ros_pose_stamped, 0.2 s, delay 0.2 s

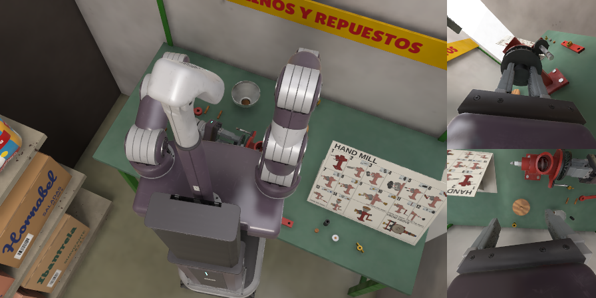R 312 -216 382, 0 0 -100, 0 100 0, 94. L 245 -33 160, -25 -97 0, -54 14 -83, 31. Base. Camera -366 -153 1515, 39 11 -91, 18 -98 -4
right_pose: {position: {x: 0.3118, y: -0.2164, z: 0.3823}, orientation: {x: 0.001, y: 1.000, z: 0.000, w: 0.002}}
right_gripper: {position: 0.0940}
left_pose: {position: {x: 0.2453, y: -0.0326, z: 0.1602}, orientation: {x: 0.119, y: -0.698, z: 0.644, w: 0.289}}
left_gripper: {position: 0.0313}
base: {forward: 0.0000, left: 0.0000, turn_left: 0.000}

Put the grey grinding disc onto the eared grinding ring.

right_pose: {position: {x: 0.3117, y: -0.2162, z: 0.3823}, orientation: {x: 0.001, y: 1.000, z: 0.000, w: 0.002}}
left_pose: {position: {x: 0.2431, y: -0.0420, z: 0.1612}, orientation: {x: 0.119, y: -0.697, z: 0.646, w: 0.289}}
left_gripper: {position: 0.0002}
base: {forward: 0.0000, left: -0.0002, turn_left: 0.000}
